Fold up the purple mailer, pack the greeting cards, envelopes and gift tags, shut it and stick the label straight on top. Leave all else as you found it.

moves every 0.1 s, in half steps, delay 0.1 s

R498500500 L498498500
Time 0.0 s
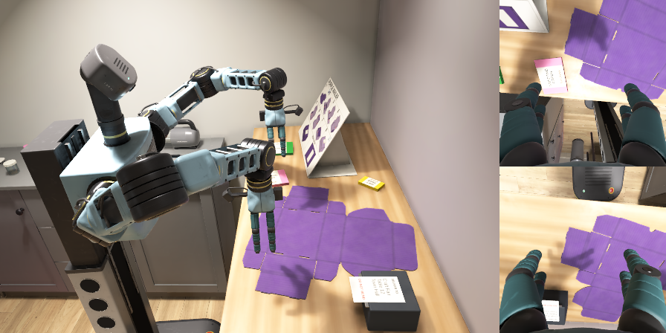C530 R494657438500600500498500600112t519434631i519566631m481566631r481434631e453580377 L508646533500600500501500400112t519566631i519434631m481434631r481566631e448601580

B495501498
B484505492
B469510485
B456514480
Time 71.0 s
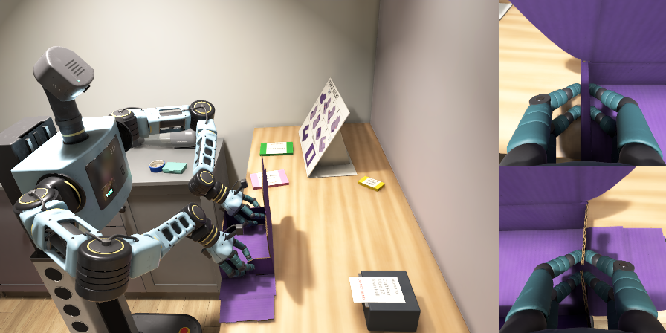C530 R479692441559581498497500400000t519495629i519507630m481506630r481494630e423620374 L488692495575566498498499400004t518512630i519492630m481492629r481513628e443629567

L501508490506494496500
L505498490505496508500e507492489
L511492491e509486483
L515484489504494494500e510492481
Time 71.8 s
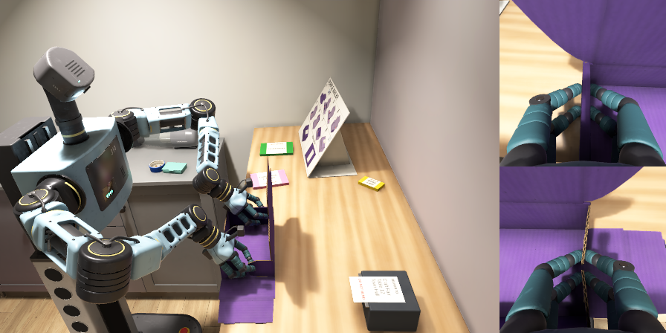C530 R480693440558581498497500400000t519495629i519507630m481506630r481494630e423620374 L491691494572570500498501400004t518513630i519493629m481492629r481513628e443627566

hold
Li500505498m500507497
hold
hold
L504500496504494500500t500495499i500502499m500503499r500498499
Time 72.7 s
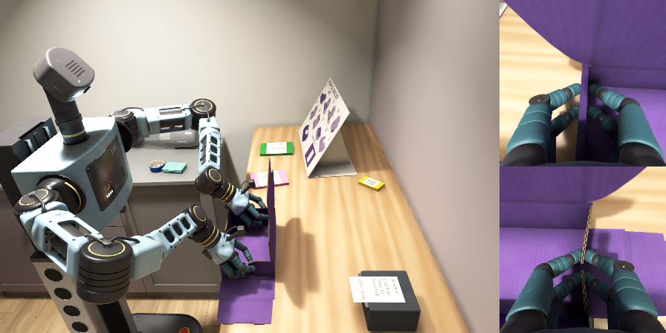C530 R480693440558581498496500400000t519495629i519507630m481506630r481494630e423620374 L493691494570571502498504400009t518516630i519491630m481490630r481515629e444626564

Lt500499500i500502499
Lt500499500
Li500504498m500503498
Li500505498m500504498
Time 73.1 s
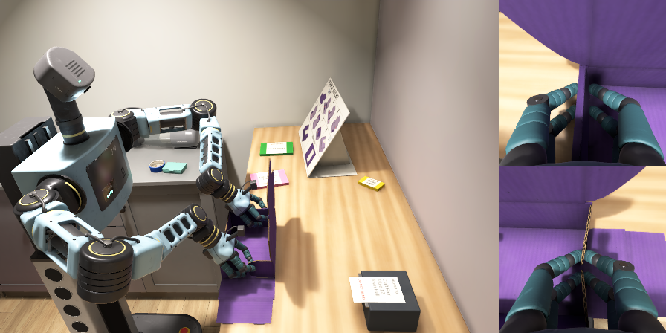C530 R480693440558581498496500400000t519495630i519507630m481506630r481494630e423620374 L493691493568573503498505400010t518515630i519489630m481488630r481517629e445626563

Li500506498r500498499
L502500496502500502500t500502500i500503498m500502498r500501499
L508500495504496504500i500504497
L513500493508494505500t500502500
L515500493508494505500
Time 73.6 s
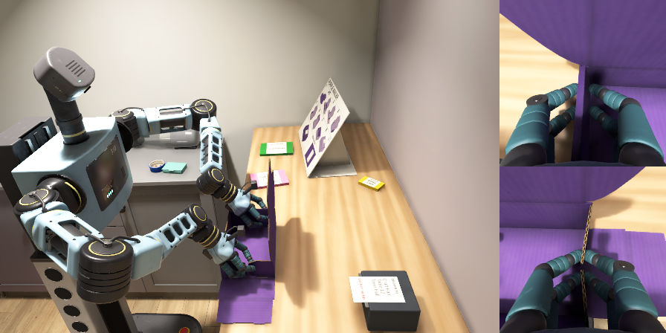C530 R480693440558581498496500400000t519495630i519507630m481506630r481494630e423620374 L493691493567574504499506400012t518517630i519489629m481488629r481518629e445626562

L513500493508494505500
hold
hold
Li500505498m500503499
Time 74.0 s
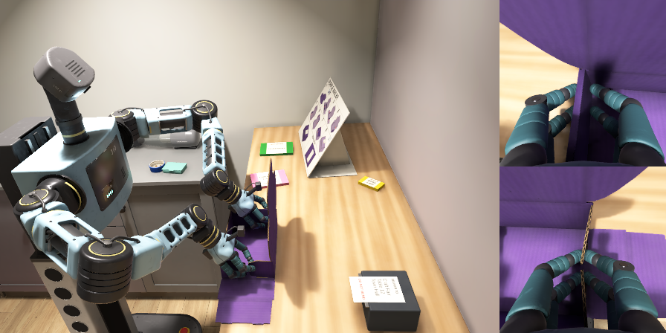C530 R480693440558581498496500400000t519495630i519507630m481506630r481494630e423620374 L495692493565575509502510401013t518518631i519489628m481488629r481518628e446626559

Lt501496501i500495502m500496502r500506503
Lm500495502
Lt501496500i500495502r500505502
Lt500496498i500506499m500506499r500493499
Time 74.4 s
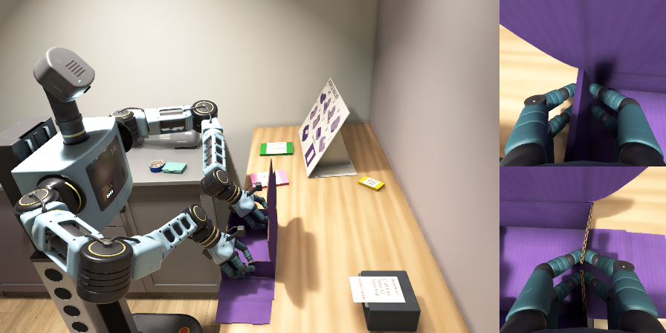C530 R480693440558581498496500400000t519495630i519507630m481506630r481494630e423620374 L495691492565575510502511401014t518516631i519486630m481485630r481522630e446626558

Lt500487493i500522490m500522490r500476491
Lt500478487i500534479m500534479r500464481
L498500500496502500500t500478487i500533478m500534478r500468481
L498498498492506499500t500480489i500529480m500530480r500477486
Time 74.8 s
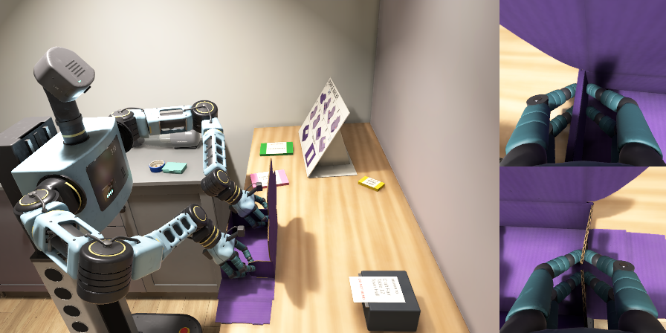C530 R480693440558581498496500400000t519495630i519507630m481506630r481494630e423620374 L495692493565575510502511401003t519511629i519491628m481490629r481510627e446626558

L496496498488510499500i500529481
L498496498486512501500
L498496498488510501500
hold
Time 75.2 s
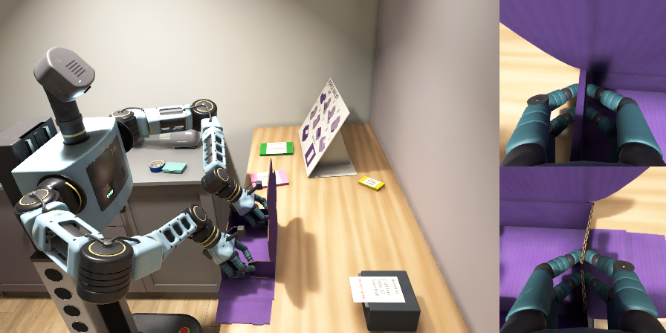C530 R480693440558581498496500400000t519495630i519507630m481506630r481494630e423620374 L495692493565576503498506400002t519510628i519491628m481490628r481509627e445626562

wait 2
Rt500523485i499465474m499465473r499534475
hold
L496498496498500498500t500483491i500525484m500526484r500479488
L494502496499502490500t500487494i500520489m500520489r500485492
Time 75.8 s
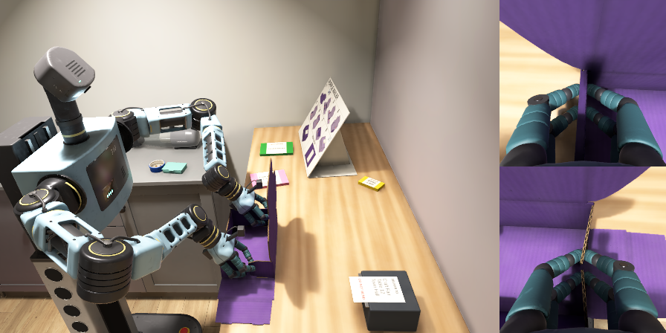C530 R480693440558581498496500400000t520495630i519507630m481506630r481494630e423620374 L495691493565576500496503400002t518510629i519492628m481491628r481510627e444626564

L494506496497504482500t500490496i500516492m500516492r500489495
L492512495497504482500t500492497i500513494m500513494r500492496
L494514496t500494498i500511495m500511496r500494498
L494516496i500510495m500509496r500495498
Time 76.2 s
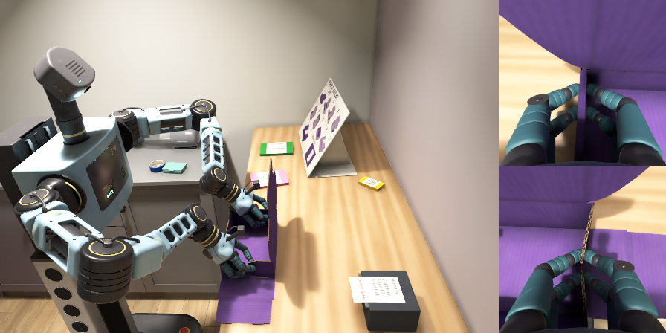C530 R480693440558581498497500400000t520495630i519507630m481506630r481494630e423620374 L495692493570571498495503400004t518511629i519491629m481491628r481510627e444627564

Lt500495498i500509496m500508497r500497499
Lm500509497
Lt500496498i500509496
Lm500509496r500498499
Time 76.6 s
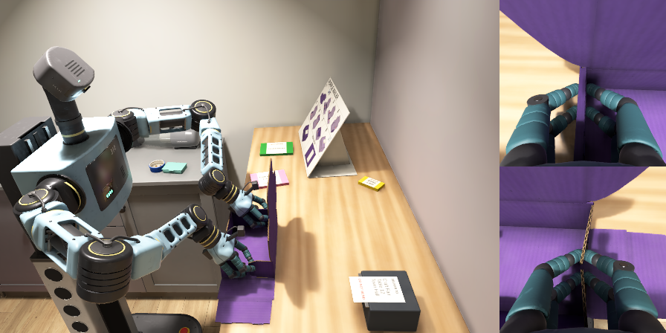C530 R480693440558581498497500400000t520495630i519507630m481506630r481494630e423620374 L495692493571570498494503400004t519511629i519490629m481489629r481511627e444628565

Li500508496m500508496
L496514496t500497499m500508497
L496518496
L496520496i500508497r500498500
hold
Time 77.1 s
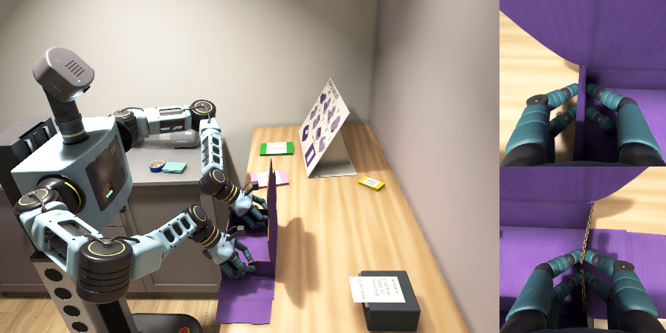C530 R480693440558581498496500400000t520495630i519507630m481506630r481494630e423620374 L495693493571571498494503400005t519511629i519490629m481489629r481511627e444628564

L498520498500502496500r500499500
hold
L498518498
hold
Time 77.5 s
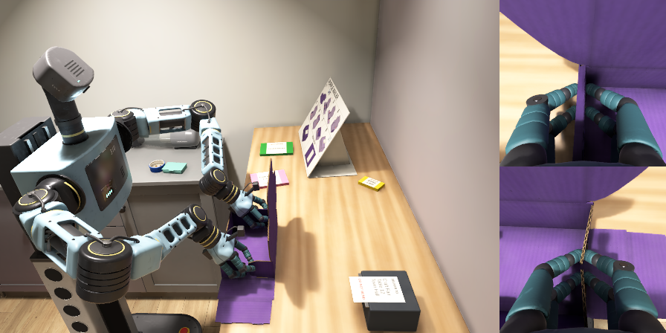C530 R480693440558581498497500400000t520495630i519507630m481506630r481494630e423620374 L495693493569572498494503400005t519510629i519489629m481489629r481511628e444628564

Lt500495498i500512495m500512495r500495498
L498518498t500487493i500523487m500523487r500483491
L498518498499500490500t500481489i500531479m500531479r500475484
L498520498i500531479m500531479
L498520498499502488500
L496520498
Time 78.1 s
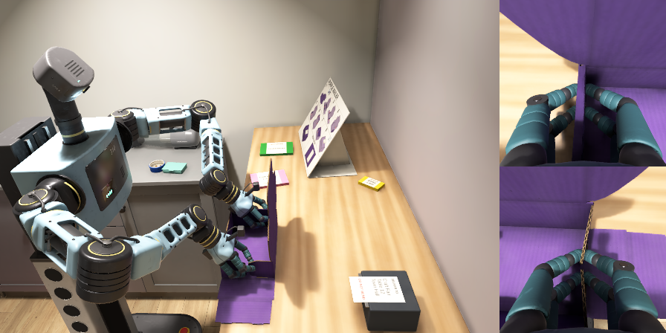C530 R480693440558581498497500400000t520495630i519507630m481506630r481494630e423620374 L495693493570572499495504400002t519509628i519490629m481490629r481509627e444628564

L496522498497502488500
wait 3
L496522498497502486500t499485492i500528482m500528482r500480488
L498522498t499489494i500523487m500523487r500485492
Lt500491496i500519490m500519490r500489495
L498524498t500493497i500516492m500516492r500493496
L498524498497502484500t500495498i500514494m500514494r500495498
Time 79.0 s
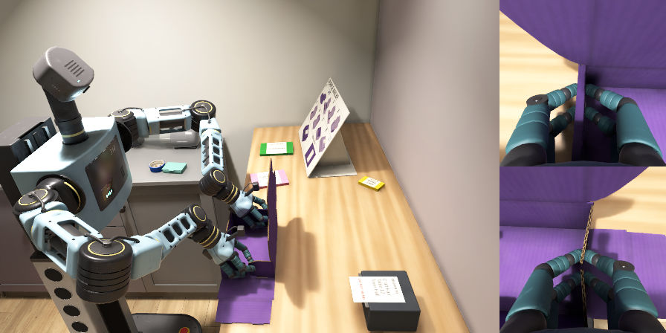C530 R480693440558581498497500400000t520495630i519507630m481506630r481494630e423621374 L495693493570572499495503400003t519509628i519490629m481489629r481509627e444628564

Lt500496498i500512494m500513494r500496498
Lt500497499i500511495m500512495r500497499
Lm500511495r500498499
Rt498524485i500465475 L500524500i500511495r500499499
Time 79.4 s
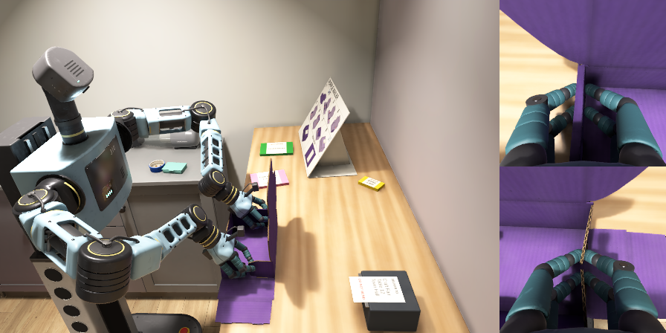C530 R480693440558581498497500400000t520495630i519507630m481506630r481494630e423621374 L495693492571571500496504400005t519509628i519488629m481488629r481509627e444628563

Li500510496m500511496r500499500
Lt500498500m500510496
L500524500497506488500r500500501
R498510502500500500500 L500516500i500510496
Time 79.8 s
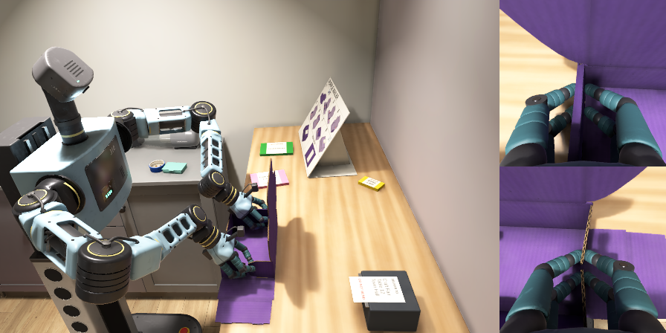C530 R480693440558581498496500400000t519495630i519507630m481506630r481494630e423621374 L495693492571570500496504400005t519509628i519488630m481487630r481509627e444628563

R498514502500500496500 L500504500t500499499
R500518502498500494500 L502494502495506490500
R500522502499500490500 L502488500492508493500r500500499
R500522502499500492500 L502486500492508495500i500510496m500510496
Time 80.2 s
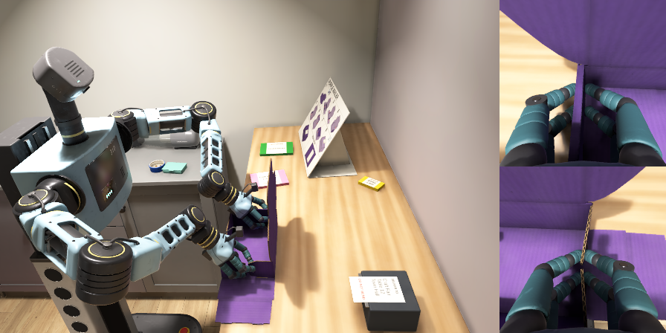C530 R480693440561579497496500400000t519495630i519507630m481506630r481494630e423621374 L495693492571570500496504400006t519510628i519488630m481487630r481510628e444628563

Lr500499499
Li500509496
Li500508497m500508497
L500498498t500497499
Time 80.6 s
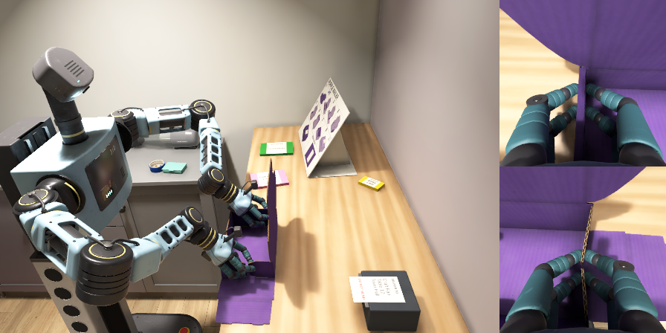C530 R480693440563578497496500400000t519495630i519507630m481506630r481494630e423622374 L495691493572569497493502400005t519510629i519489630m481488629r481511628e444628565

hold
L500500498t500496499i500509496m500509496r500497499
L500506498498502496500i500510496m500510496r500496499
L500512498499502492500t500496498
L500516498499502490500t500496498i500510495
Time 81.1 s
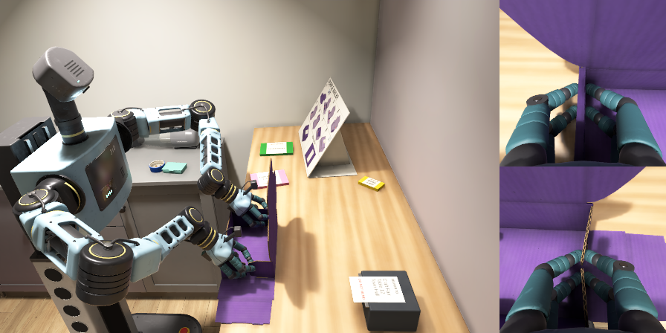C530 R480693440563578497496500400000t519495630i519507630m481506630r481494630e423622374 L495692493573569496493502400005t519510629i519489630m481488629r481510628e443628565

L500520498499502490500
hold
Li500511495m500511495
hold
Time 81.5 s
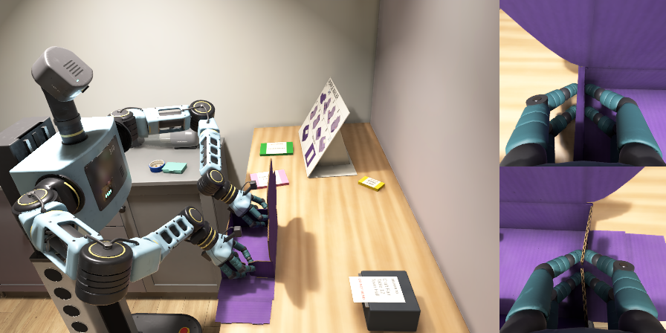C530 R480693440563578497496500400000t519495630i519507630m481506630r481494630e423622375 L495692492573568496493501400005t519509628i519488630m481488630r481510628e443628565

hold
L502524498499502488500e500514494
L502528498e501516492
Le500516494
L502528500499500488500
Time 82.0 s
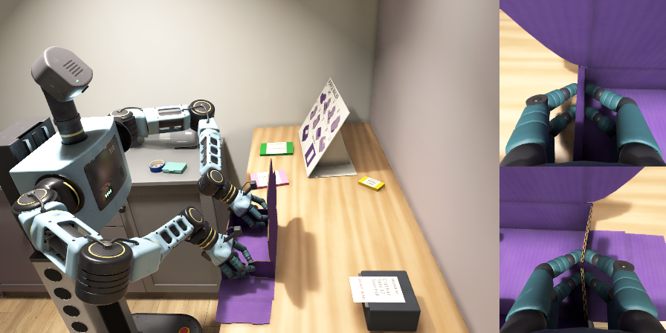C530 R480693440563578497496500400000t519495630i519507630m481506630r481494630e423622375 L495692492573568496492502400005t519509628i519488630m481488629r481510627e444628565

hold
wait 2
Lt500498499i500510496m500510496r500500499
L502528498499502486500t500499500i500508497m500508497r500501500
Lm500507497r500502500
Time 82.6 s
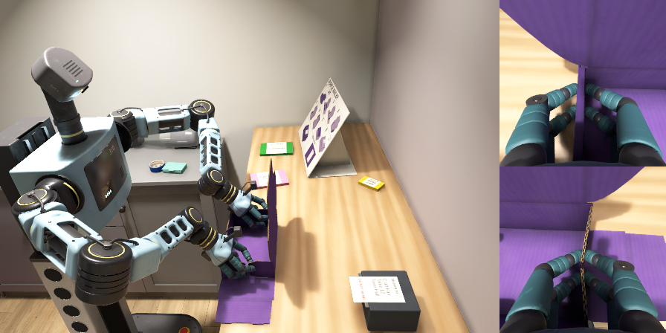C530 R480693440563578497496500400000t519495630i519507630m481506630r481494630e423622375 L495692492573568496493502400005t519509628i519488630m481488629r481510627e444628565

L502528498497502484500t499500500i500507497
Li500507497m500507498r500502501
Li500507497m500506498
L502528500499500484500
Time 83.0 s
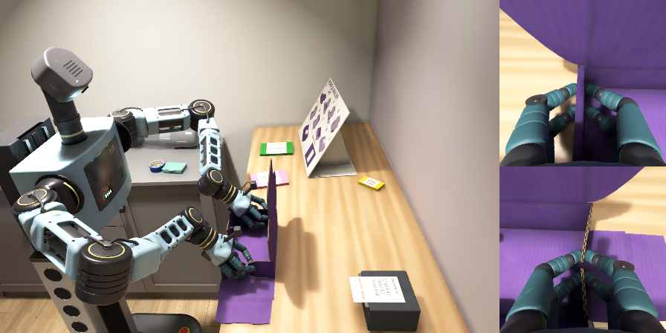C530 R480693440563578497496500400000t519495630i519507630m481506630r481494630e423622375 L495692492573568495492501400007t518510629i519487630m481487630r481512628e444628565

Li500507497
Lt501500500r500501500
hold
hold
L504522500499500490500t500497499i500511496m500511496r500496499
